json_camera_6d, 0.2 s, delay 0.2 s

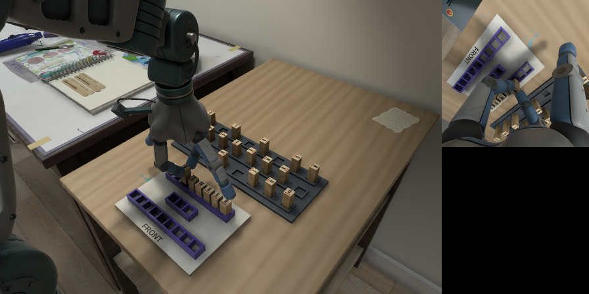R -69 37 618, 3 76 65, 68 -49 54, 8, tips 0 -13 156, 111 0 149, 0 13 156, -115 0 146. Base. Camera 499, -3 -76 -65
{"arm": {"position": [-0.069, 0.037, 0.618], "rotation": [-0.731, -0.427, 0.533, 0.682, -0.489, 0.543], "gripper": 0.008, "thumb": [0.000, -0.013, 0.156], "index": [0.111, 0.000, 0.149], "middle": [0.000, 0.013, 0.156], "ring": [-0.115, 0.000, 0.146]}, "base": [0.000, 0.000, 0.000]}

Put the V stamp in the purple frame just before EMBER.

{"arm": {"position": [-0.069, 0.046, 0.625], "rotation": [-0.731, -0.427, 0.533, 0.682, -0.490, 0.543], "gripper": 0.000, "thumb": [0.000, -0.006, 0.153], "index": [0.111, 0.000, 0.149], "middle": [0.000, 0.002, 0.150], "ring": [-0.115, 0.000, 0.145]}, "base": [0.000, 0.000, 0.000]}
